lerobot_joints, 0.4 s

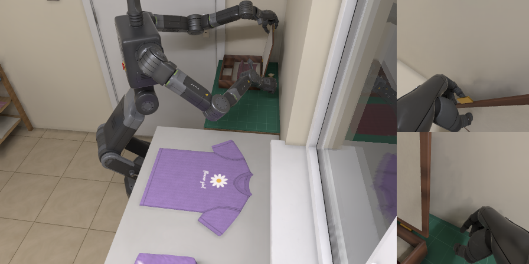R joints 48 29 -58 80 19 -47 82, 638 -119 62, 28 43 -86, 94 -33 14, 13, tips 15 27 124, 15 66 125, 7 43 74, -10 40 66, -21 39 59. L joints 75 4 -48 61 8 -74 40, 728 74 307, 37 16 -92, -92 -5 -38, 18, tips 15 -24 125, 16 -70 126, 6 -44 74, -10 -40 66, -21 -39 59. Torso joints 314. Base. Camera -132 -1427 1102, 19 71 -67, 95 -30 -5
{"right_j1.pos": 48.4, "right_j2.pos": 28.8, "right_j3.pos": -58.0, "right_j4.pos": 80.2, "right_j5.pos": 19.1, "right_j6.pos": -46.5, "right_j7.pos": 81.8, "right_grip.pos": 13, "right_thumb_x.pos": 14.8, "right_thumb_y.pos": 27.4, "right_thumb_z.pos": 124.3, "right_index_x.pos": 15.3, "right_index_y.pos": 66.4, "right_index_z.pos": 125.3, "right_middle_x.pos": 6.7, "right_middle_y.pos": 43.5, "right_middle_z.pos": 73.8, "right_ring_x.pos": -9.8, "right_ring_y.pos": 40.2, "right_ring_z.pos": 66.1, "right_little_x.pos": -21.1, "right_little_y.pos": 39.4, "right_little_z.pos": 59.3, "left_j1.pos": 75.4, "left_j2.pos": 4.1, "left_j3.pos": -48.2, "left_j4.pos": 60.8, "left_j5.pos": 7.6, "left_j6.pos": -74.1, "left_j7.pos": 40.4, "left_grip.pos": 19, "left_thumb_x.pos": 15.0, "left_thumb_y.pos": -23.9, "left_thumb_z.pos": 124.6, "left_index_x.pos": 15.5, "left_index_y.pos": -69.9, "left_index_z.pos": 125.6, "left_middle_x.pos": 6.3, "left_middle_y.pos": -43.6, "left_middle_z.pos": 74.2, "left_ring_x.pos": -9.8, "left_ring_y.pos": -40.3, "left_ring_z.pos": 65.8, "left_little_x.pos": -21.2, "left_little_y.pos": -38.7, "left_little_z.pos": 59.2, "t1.pos": 314.3, "forward.pos": 0.0, "left.pos": 0.0, "turn_left.pos": 0.0}

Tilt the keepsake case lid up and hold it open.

{"right_j1.pos": 49.2, "right_j2.pos": 26.3, "right_j3.pos": -58.2, "right_j4.pos": 77.5, "right_j5.pos": 18.5, "right_j6.pos": -46.3, "right_j7.pos": 81.6, "right_grip.pos": 13, "right_thumb_x.pos": 14.5, "right_thumb_y.pos": 26.9, "right_thumb_z.pos": 124.6, "right_index_x.pos": 14.8, "right_index_y.pos": 67.3, "right_index_z.pos": 125.5, "right_middle_x.pos": 6.6, "right_middle_y.pos": 43.4, "right_middle_z.pos": 73.8, "right_ring_x.pos": -9.9, "right_ring_y.pos": 40.2, "right_ring_z.pos": 65.3, "right_little_x.pos": -21.7, "right_little_y.pos": 39.2, "right_little_z.pos": 59.3, "left_j1.pos": 66.5, "left_j2.pos": 15.4, "left_j3.pos": -46.4, "left_j4.pos": 88.0, "left_j5.pos": 8.5, "left_j6.pos": -87.2, "left_j7.pos": 41.5, "left_grip.pos": 18, "left_thumb_x.pos": 15.3, "left_thumb_y.pos": -24.1, "left_thumb_z.pos": 124.7, "left_index_x.pos": 15.0, "left_index_y.pos": -69.1, "left_index_z.pos": 125.5, "left_middle_x.pos": 6.1, "left_middle_y.pos": -43.8, "left_middle_z.pos": 73.9, "left_ring_x.pos": -9.9, "left_ring_y.pos": -40.3, "left_ring_z.pos": 65.4, "left_little_x.pos": -21.0, "left_little_y.pos": -38.7, "left_little_z.pos": 59.2, "t1.pos": 314.3, "forward.pos": 0.0, "left.pos": 0.0, "turn_left.pos": 0.0}
